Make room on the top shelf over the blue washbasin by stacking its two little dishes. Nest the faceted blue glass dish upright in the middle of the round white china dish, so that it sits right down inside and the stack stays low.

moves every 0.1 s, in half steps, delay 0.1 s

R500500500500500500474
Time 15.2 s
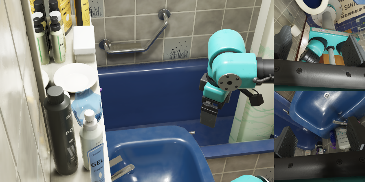C543 R552707449500600500451500413094 L531707341501600500549500587094

R495498502504496502500
R489496506507488503500
R476492510515474506500
R461486516524460510500
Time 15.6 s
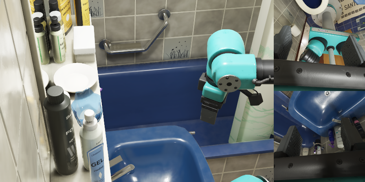C543 R550706450498600504457503410069 L531706341501600500549500587094

R445478518533446509500
R434470518542436509500
R428464511546430508500
R426458506550426506500
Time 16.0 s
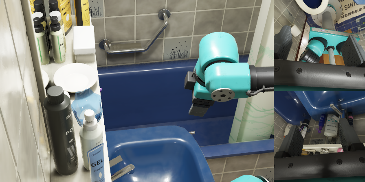C543 R538700453485595527498527404068 L531706341500600500549500587094

R425454499551428502500
R426450491555430499500
R428448481555432497500
R427444472557432493500
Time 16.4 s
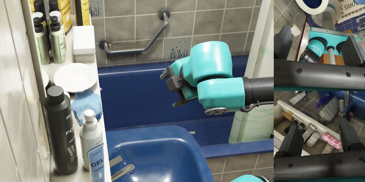C543 R521690452464580548545559433068 L531706341500600500549500587094

R430444466558434491500
R432444456560436490500
R436446450563440489500
R438446442565440490500
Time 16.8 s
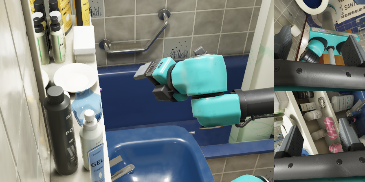C543 R506678444444561556569572492068 L531707341501600500549500587094

R441446434566442488500
R443450424568444487500
R449454420568448487500
R455458421566452488500
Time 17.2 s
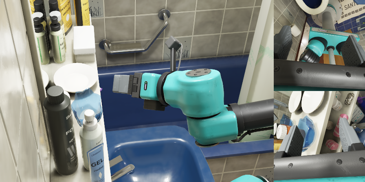C543 R493667429425540553566552555068 L531706341501600500549500587094

R463466426556460491500
R471476438546468493500
R480484455535478495500
R488490471522486498500
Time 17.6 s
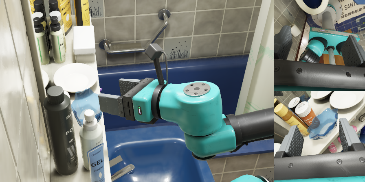C543 R486660414414527543549519585068 L531707341501600500549500587094

R495494485512492498500
hold
hold
hold
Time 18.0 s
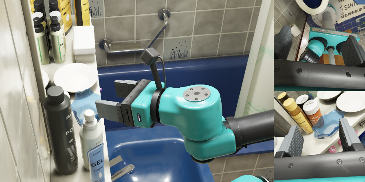C543 R485659411412524541545512589068 L531707341501600500549500587094

R499500502499500502460
R497502507499504502500
R496504514498508499500
R493508523497516501500
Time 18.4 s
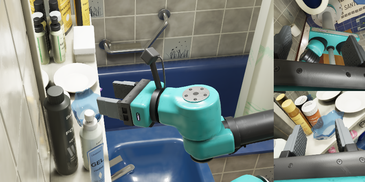C543 R485660413413524543547513588050 L531707341501600500549500587094

R490512535496522500500
R487516542494526500500
R489514543495528502500
R486518544495528502500
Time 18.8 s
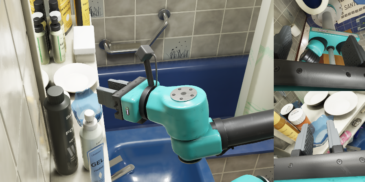C543 R482662421421526556560516578028 L531706341500600500549500587094

R486518544496526500500
R482520538497520501500
R479522530497514501500
R477522525
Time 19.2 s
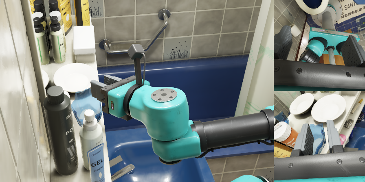C543 R479666429431527568573519566028 L531707341500600500549500587094

R475524518500502500500
R479522515
R485518509
R491512505
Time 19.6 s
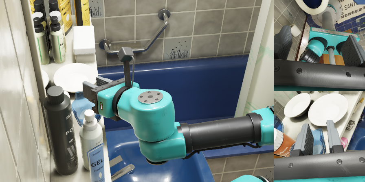C543 R474671433433527569574519565028 L531707341500600500549500587094

R493508501
R497504501
R499502502
hold
